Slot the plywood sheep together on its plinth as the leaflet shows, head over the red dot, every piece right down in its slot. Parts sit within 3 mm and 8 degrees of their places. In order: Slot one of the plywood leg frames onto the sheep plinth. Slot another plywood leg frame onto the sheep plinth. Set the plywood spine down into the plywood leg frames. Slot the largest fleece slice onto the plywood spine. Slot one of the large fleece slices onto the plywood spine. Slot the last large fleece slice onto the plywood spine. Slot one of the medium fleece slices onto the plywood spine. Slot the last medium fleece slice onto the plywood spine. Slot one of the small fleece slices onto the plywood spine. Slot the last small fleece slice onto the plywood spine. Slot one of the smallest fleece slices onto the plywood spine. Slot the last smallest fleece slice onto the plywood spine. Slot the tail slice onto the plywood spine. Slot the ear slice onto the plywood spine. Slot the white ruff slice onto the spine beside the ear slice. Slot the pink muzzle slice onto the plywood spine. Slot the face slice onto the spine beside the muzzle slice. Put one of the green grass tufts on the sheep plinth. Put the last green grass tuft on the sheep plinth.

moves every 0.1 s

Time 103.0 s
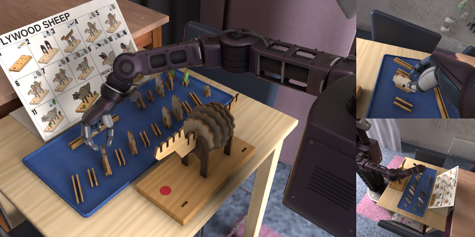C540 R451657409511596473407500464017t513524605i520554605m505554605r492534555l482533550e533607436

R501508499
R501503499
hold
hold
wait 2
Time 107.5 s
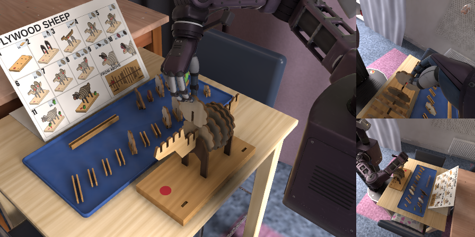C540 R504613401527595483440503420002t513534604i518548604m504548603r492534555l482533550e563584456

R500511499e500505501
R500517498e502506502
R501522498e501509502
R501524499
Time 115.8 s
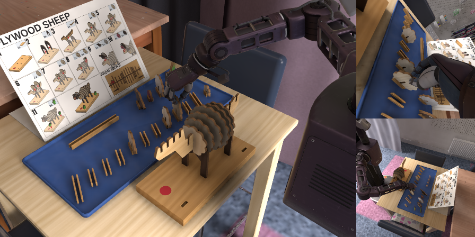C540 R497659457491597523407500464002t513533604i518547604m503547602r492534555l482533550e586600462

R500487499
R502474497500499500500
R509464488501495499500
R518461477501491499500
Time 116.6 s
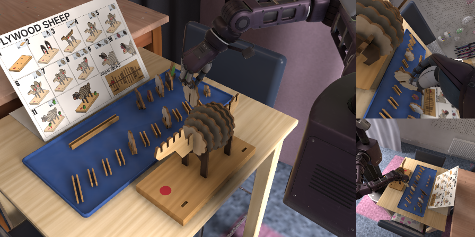C540 R509634443488597523416503445002t514533604i518548604m504547602r492534555l482533550e597589461

R527460465500486498500
R526460466500485498500
R526463466501485498500
R525467468501487498500
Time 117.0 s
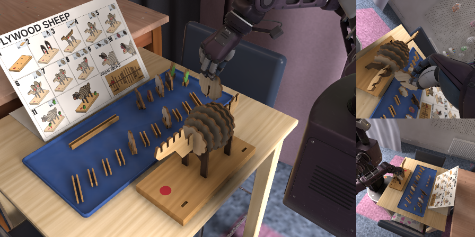C540 R520618429485597521429505429002t514533604i518548604m504547602r492534555l482533550e603583460

R520480474500489499500
R515494481500492499500
R508501489499495499500
hold
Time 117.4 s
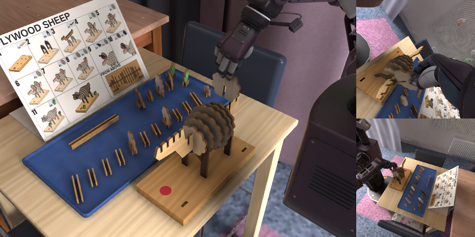C540 R527613421484597520438506421002t514533604i518548604m504547602r492534555l482533550e605582459

hold
hold
hold
hold
R499500499500499497500
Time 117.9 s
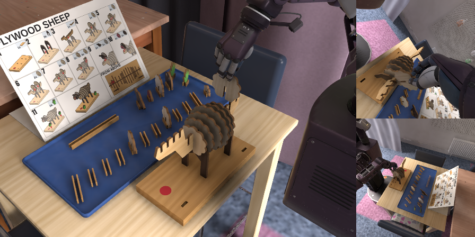C540 R527613421485597519439506421002t514533604i518548604m504547602r492534555l482533550e604582459

R499501499501497496500
R499505499501497497500
R500510499
R500516499e502503500
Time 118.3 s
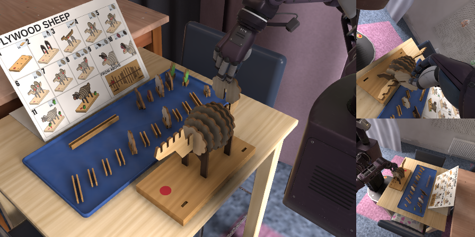C540 R527615421488597519442508419002t514533604i518548604m504547602r492534555l482533550e603582459

R500520499
R499522499
R500523499
R500524499
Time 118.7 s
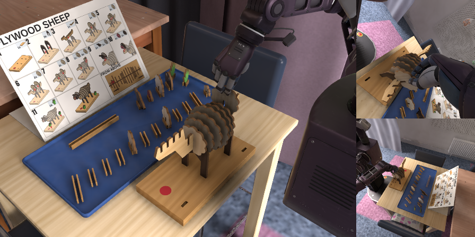C540 R527624421487597519442508419002t514533604i518548604m504547602r492534555l482533550e603585460

R500523499499501500500
R500517500495501504500
R501510501491500508500
R502506501488499510500
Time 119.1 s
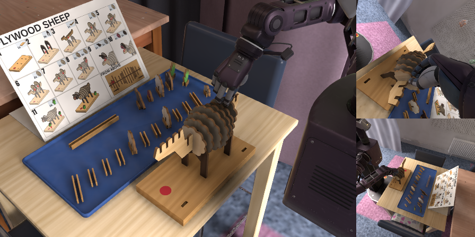C540 R527632421482598513441500419002t514533604i518548604m504547602r492534555l482533550e607591460

R502504500487500511500
R501503501487500512500
R501504501487500512500
R500504501489500509500
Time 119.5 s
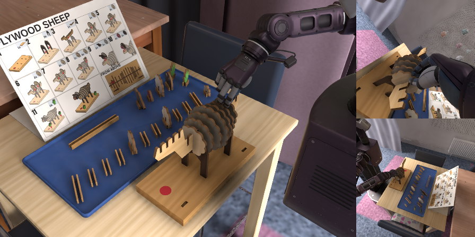C540 R527633421465593492444472422002t513533604i518548604m503548603r492534555l482533550e619599457

R500504500492500506500
R499502500496500503500
Rt501508497
Rm500496498
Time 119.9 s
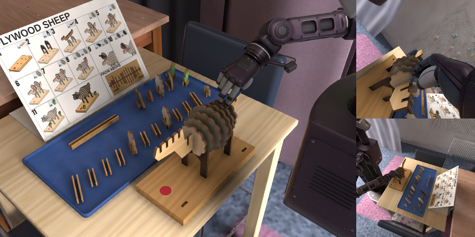C540 R527634421461591488445466424002t513534604i518548604m503549603r492534555l482533550e620600457

hold
Rt500508497
Rt500496500i500502500m500502500
Rt502497500
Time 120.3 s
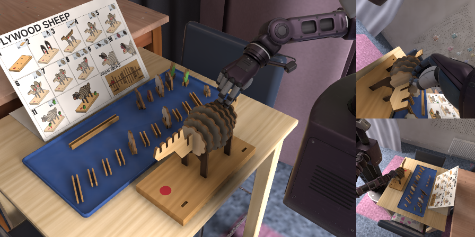C540 R527634421461591488445466424004t513532604i518549604m503549603r492534555l482533550e620600457

Rt503497500i500502500m501502500
Rt502496500m501502500
Rt499495500m501501500
Rt498494500i500499500
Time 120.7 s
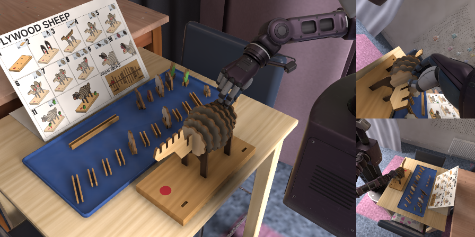C540 R527634421461591488445466424010t515528603i518551604m504551603r492534555l482533550e620600457

hold
Rt497494501i500498500
Rt496495500
hold
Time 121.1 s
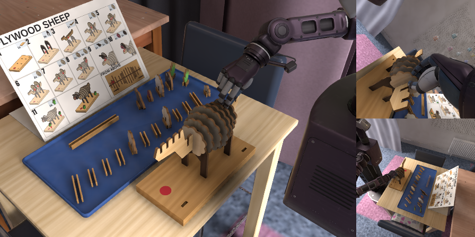C540 R527634421461591488445466424014t511524603i518550605m504551602r492534555l482533550e620600457

Rt497497500
Rt500500501i500500499
Rt502502501i500501500
R500499499
R501488499i500499499
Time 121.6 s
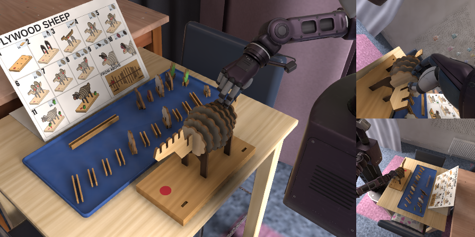C540 R527634421461591488445466424014t512524604i518551605m504551603r492534555l482533550e620600457

R500477500500501500500t501501500i500498499
R489475501500503498500t501500500i500498500
R474482502500506495500t500499500i500498500e474485509
R460500503501509492500t500498500i500498500
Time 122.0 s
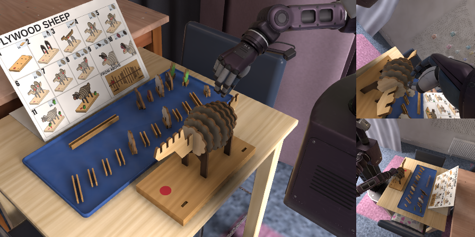C540 R523625422464593489441468426013t513524604i518549604m504551603r492534555l482533550e615596458

R452517504501511491500i500498500
R449525504501512491500i500498500
R449527504501512491500t500499500i500498500
R450527504501512491500
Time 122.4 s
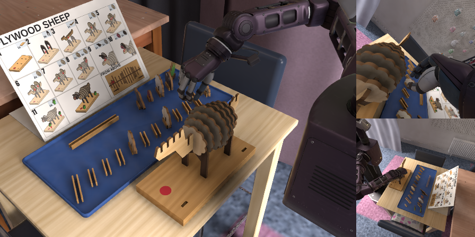C540 R503634424476597495426478437013t513523604i518546604m504551603r492534555l482533550e593592462

R450527504501513491500e445494496
R449527504501513491500e443494491
R449527504501512491500
R450527504501512491500
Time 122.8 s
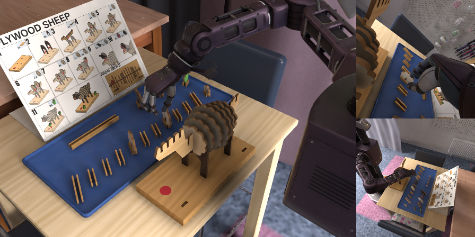C540 R482645427489599498414490450014t513522604i518546604m504551603r492534555l482533550e569591459

R453526504501511492500
R461521503501510494500
R471516502501507495500
R485509500501504498500
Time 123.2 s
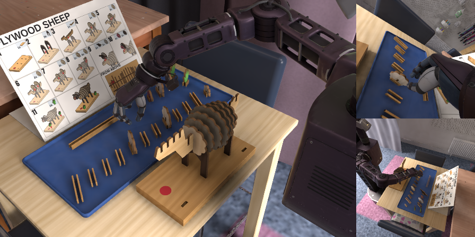C540 R466654428500600500407499462014t513522604i518546604m504551603r492534555l482533550e551595451

R495504499
hold
R500500499500500500500
hold
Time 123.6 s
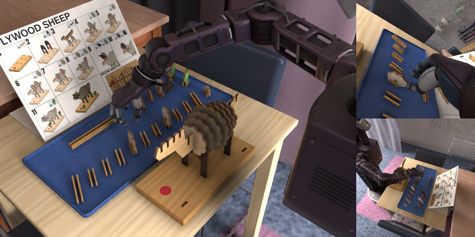C540 R465655428500600500407500464014t513522604i518546604m504551603r492534555l482533550e549596451

hold
Rt500502500i502509501m501503502
hold
Rm501503502
